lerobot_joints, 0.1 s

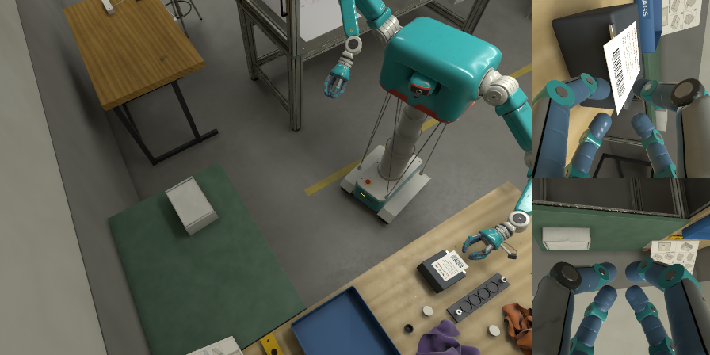R joints 154 67 -145 135 55 -35 64, 468 -222 344, 76 14 -64, 38 70 61, 15, tips 0 -14 123, 14 0 123, 0 15 123, -15 0 123. L joints 7 64 -11 72 -41 25 -43, 546 575 93, 92 -26 -30, 40 51 76, 30, tips 0 22 123, 21 0 123, 0 -21 123, -22 0 123. Torso joints 471. Base. Camera 1308 409 1396, -29 -43 -86, -73 68 -9
{"right_j1.pos": 154.0, "right_j2.pos": 67.1, "right_j3.pos": -145.1, "right_j4.pos": 135.3, "right_j5.pos": 54.6, "right_j6.pos": -35.1, "right_j7.pos": 64.0, "right_grip.pos": 12, "right_thumb_x.pos": 0.0, "right_thumb_y.pos": -14.2, "right_thumb_z.pos": 122.9, "right_index_x.pos": 14.1, "right_index_y.pos": 0.0, "right_index_z.pos": 123.2, "right_middle_x.pos": 0.0, "right_middle_y.pos": 14.5, "right_middle_z.pos": 122.9, "right_ring_x.pos": -14.6, "right_ring_y.pos": 0.0, "right_ring_z.pos": 123.2, "left_j1.pos": 7.1, "left_j2.pos": 63.5, "left_j3.pos": -10.9, "left_j4.pos": 71.8, "left_j5.pos": -40.6, "left_j6.pos": 25.5, "left_j7.pos": -43.3, "left_grip.pos": 24, "left_thumb_x.pos": 0.0, "left_thumb_y.pos": 21.8, "left_thumb_z.pos": 123.1, "left_index_x.pos": 21.3, "left_index_y.pos": 0.0, "left_index_z.pos": 122.9, "left_middle_x.pos": 0.0, "left_middle_y.pos": -21.4, "left_middle_z.pos": 123.0, "left_ring_x.pos": -21.6, "left_ring_y.pos": 0.0, "left_ring_z.pos": 122.9, "t1.pos": 470.9, "forward.pos": 0.0, "left.pos": 0.0, "turn_left.pos": 0.0}

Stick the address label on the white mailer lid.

{"right_j1.pos": 154.0, "right_j2.pos": 67.1, "right_j3.pos": -145.1, "right_j4.pos": 135.3, "right_j5.pos": 54.6, "right_j6.pos": -35.2, "right_j7.pos": 64.0, "right_grip.pos": 13, "right_thumb_x.pos": 0.0, "right_thumb_y.pos": -14.3, "right_thumb_z.pos": 122.9, "right_index_x.pos": 14.2, "right_index_y.pos": 0.0, "right_index_z.pos": 123.2, "right_middle_x.pos": 0.0, "right_middle_y.pos": 15.2, "right_middle_z.pos": 123.4, "right_ring_x.pos": -15.0, "right_ring_y.pos": 0.0, "right_ring_z.pos": 123.4, "left_j1.pos": 10.7, "left_j2.pos": 60.3, "left_j3.pos": -12.3, "left_j4.pos": 66.8, "left_j5.pos": -38.5, "left_j6.pos": 26.6, "left_j7.pos": -40.3, "left_grip.pos": 24, "left_thumb_x.pos": 0.0, "left_thumb_y.pos": 21.4, "left_thumb_z.pos": 123.1, "left_index_x.pos": 21.4, "left_index_y.pos": 0.0, "left_index_z.pos": 122.9, "left_middle_x.pos": 0.0, "left_middle_y.pos": -21.5, "left_middle_z.pos": 122.9, "left_ring_x.pos": -21.2, "left_ring_y.pos": 0.0, "left_ring_z.pos": 122.8, "t1.pos": 471.0, "forward.pos": -0.1, "left.pos": 0.0, "turn_left.pos": 0.0}
